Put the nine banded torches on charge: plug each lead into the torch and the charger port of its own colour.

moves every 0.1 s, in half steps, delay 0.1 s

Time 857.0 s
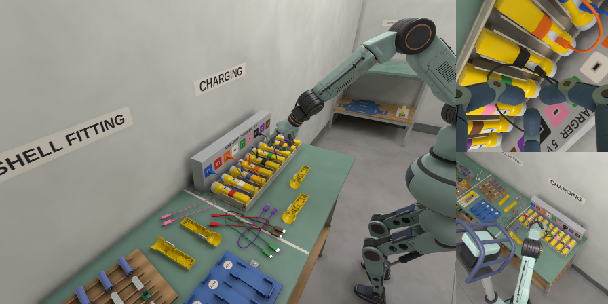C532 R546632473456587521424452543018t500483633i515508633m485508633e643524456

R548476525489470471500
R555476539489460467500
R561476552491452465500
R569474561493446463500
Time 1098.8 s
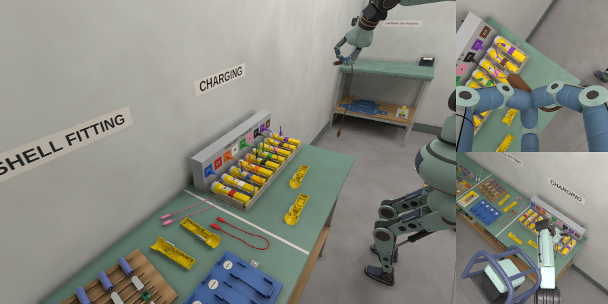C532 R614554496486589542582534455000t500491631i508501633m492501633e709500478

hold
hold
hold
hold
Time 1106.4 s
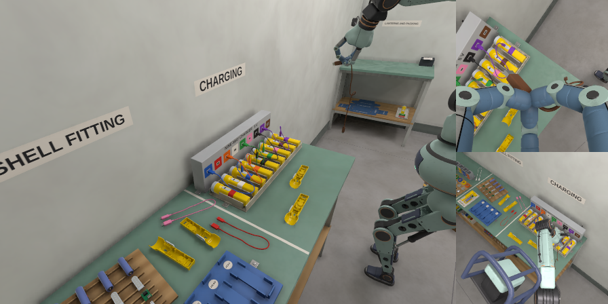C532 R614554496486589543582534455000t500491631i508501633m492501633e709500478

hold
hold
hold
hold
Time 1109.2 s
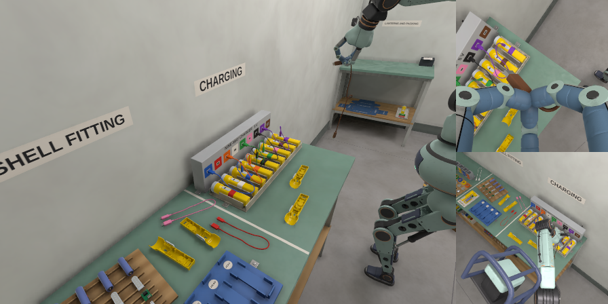C532 R614554496486589543582534455000t500491631i508501633m492501633e709500478

hold
hold
hold
hold
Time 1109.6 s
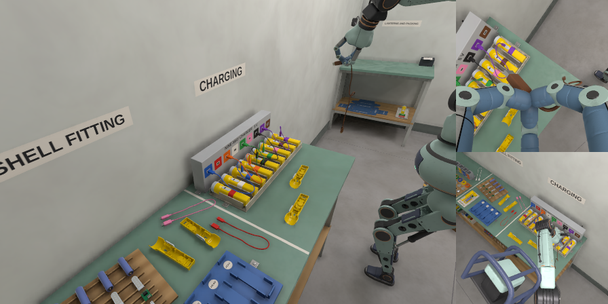C532 R614554496486589543582534455000t500491631i508501633m492501633e709500478

hold
hold
hold
hold
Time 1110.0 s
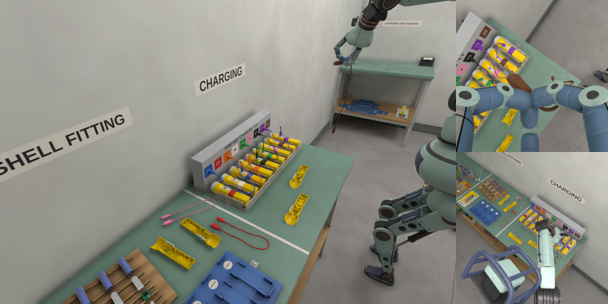C532 R614554496486589543582534455000t500491631i508501633m492501633e709500478

hold
hold
hold
hold
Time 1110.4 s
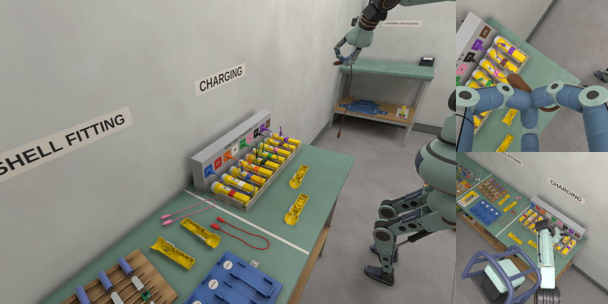C532 R614554496486589543582534455000t500491631i508501633m492501633e709500478

hold
hold
hold
hold
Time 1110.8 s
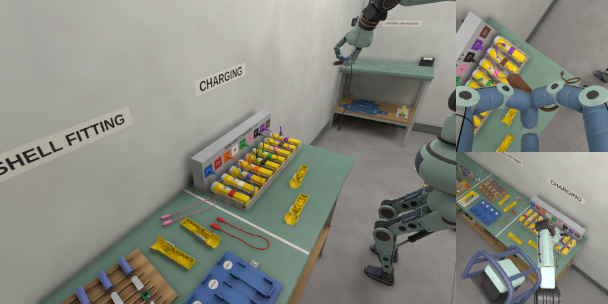C532 R614554496486589543582534455000t500491631i508501633m492501633e709500478

hold
hold
hold
hold
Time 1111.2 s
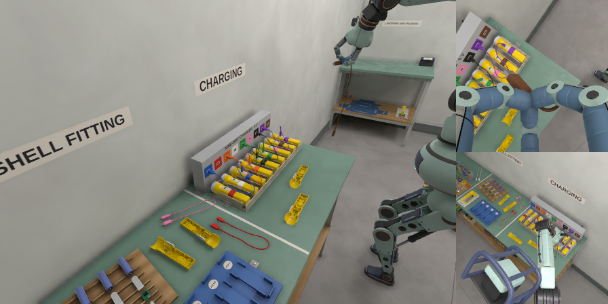C532 R614554496486589543582534455000t500491631i508501633m492501633e709500478

hold
hold
hold
hold
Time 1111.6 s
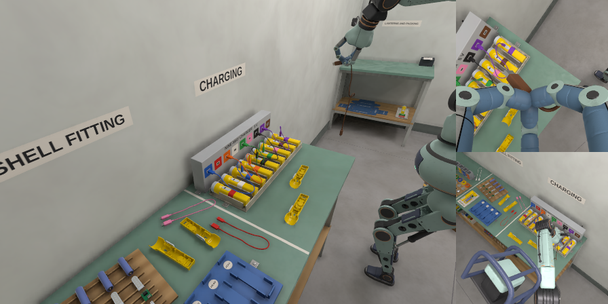C532 R614554496486589543582534455000t500491631i508501633m492501633e709500478

hold
hold
hold
hold
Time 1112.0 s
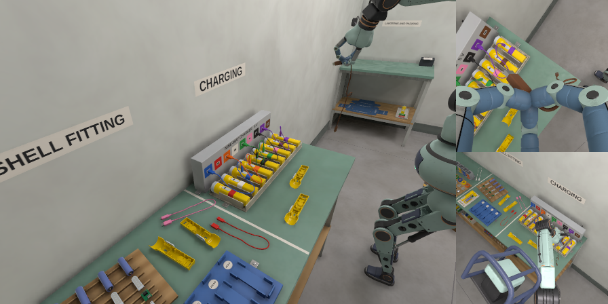C532 R614554496486589543582534455000t500491631i508501633m492501633e709500478

hold
hold
hold
hold
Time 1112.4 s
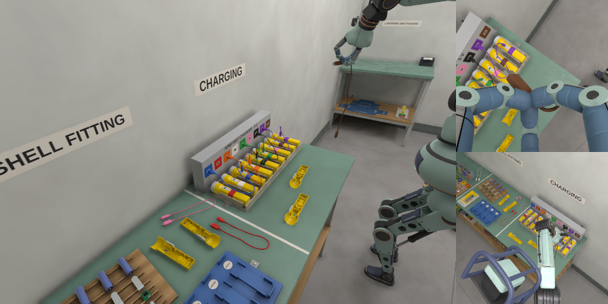C532 R614554496486589543582534455000t500491631i508501633m492501633e709500478

hold
hold
hold
hold
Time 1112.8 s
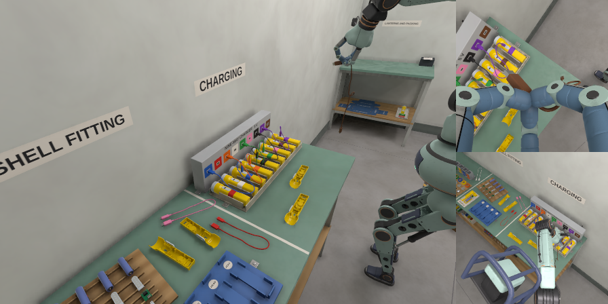C532 R614554496486589543582534455000t500491631i508501633m492501633e709500478

hold
hold
hold
hold
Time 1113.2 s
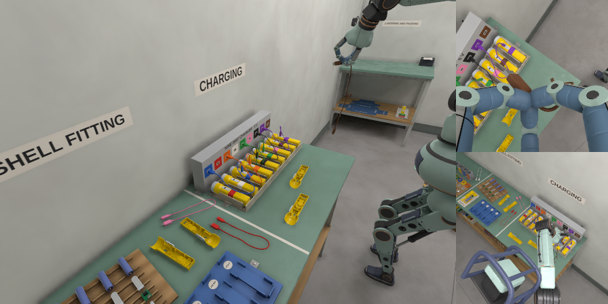C532 R614554496486589543582534455000t500491631i508501633m492501633e709500478

hold
hold
hold
hold
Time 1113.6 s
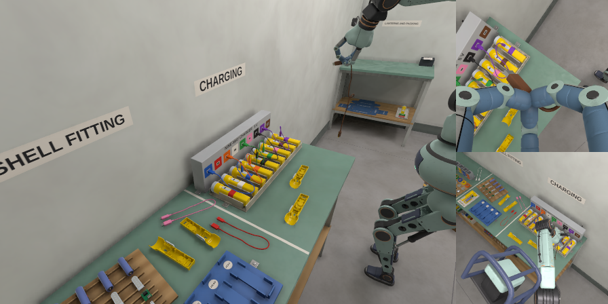C532 R614554496486589543582534455000t500491631i508501633m492501633e709500478

hold
hold
hold
hold
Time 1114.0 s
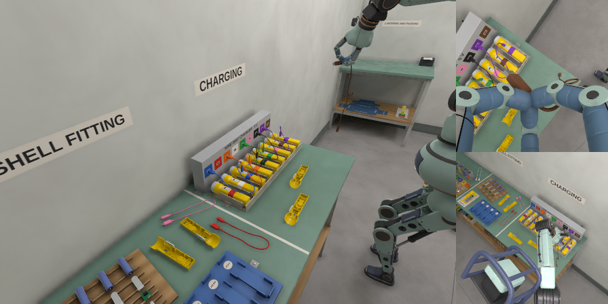C532 R614554496486589543582534455000t500491631i508501633m492501633e709500478

hold
hold
hold
hold
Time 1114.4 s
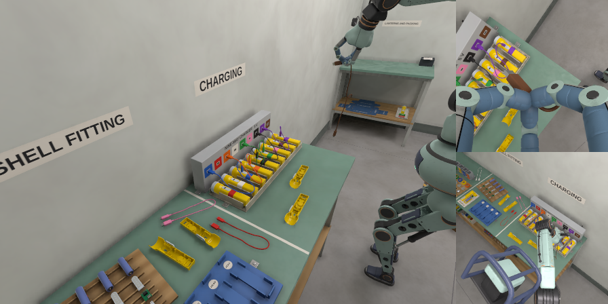C532 R614554496486589543582534455000t500491631i508501633m492501633e709500478

hold
hold
hold
hold
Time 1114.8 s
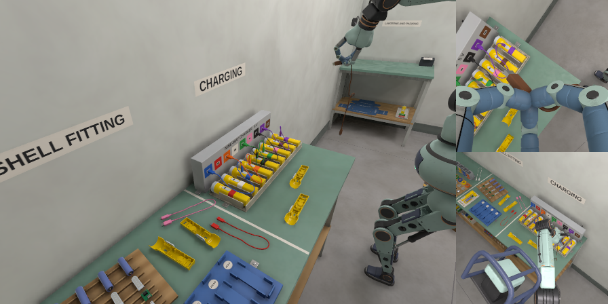C532 R614554496486589543582534455000t500491631i508501633m492501633e709500478

R500524498
R498550498
R496572496500498500500
R497588494500496500500
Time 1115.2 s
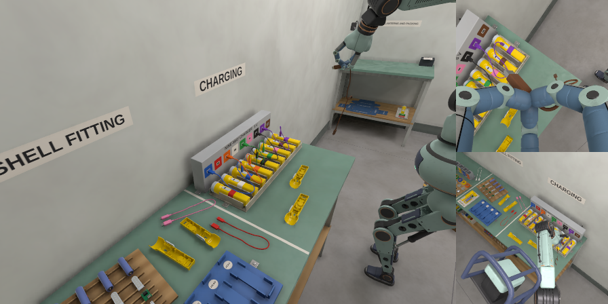C532 R614559496486589543582534455000t500491631i508501633m492501633e709500478

R497600492500496500500
R495604485500496500500
R489604473498494502500
R482598460498494504500
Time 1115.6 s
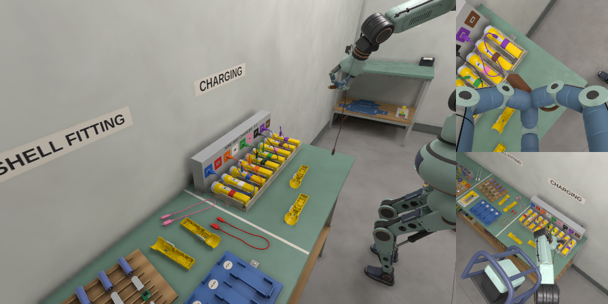C532 R613581494485589543584534457000t500491631i508501633m492501633e705502477

R477590448495492508500
R474588439493490509500
R474584437493490509500
R472584437493488511500
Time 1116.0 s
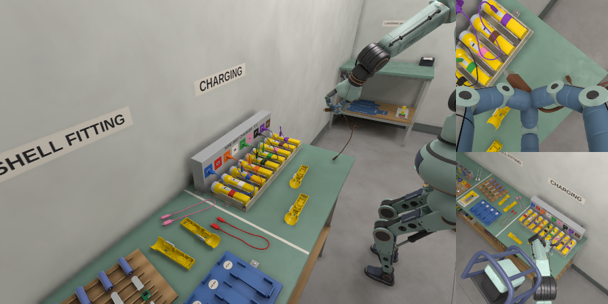C532 R607604482478590538584537462000t500491631i508501633m492501633e694507473

R472584435491486513500
R472584435491486511500
R472582437491486511500
R472584435491486511500
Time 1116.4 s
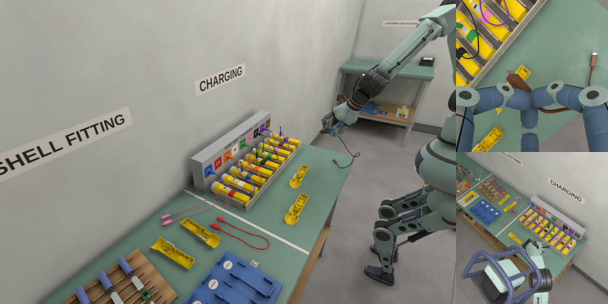C532 R601623467467589531585542468000t500491631i508501633m492501633e684513468

R472582437491486511500
R472582437493488511500
R472582437493490509500
R470584437493490507500
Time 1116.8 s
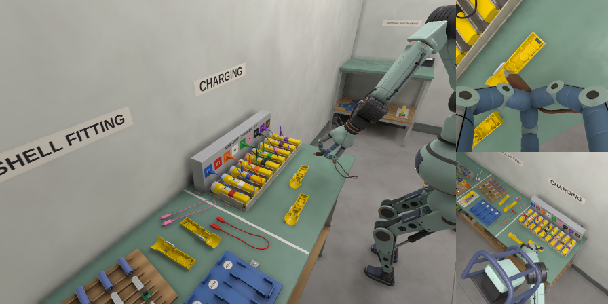C532 R595639455459588523584546472000t500491631i508501633m492501633e676520463

R467578441495488510500
R469570447497488512500
R472558455497488510500
R477544466497490508500
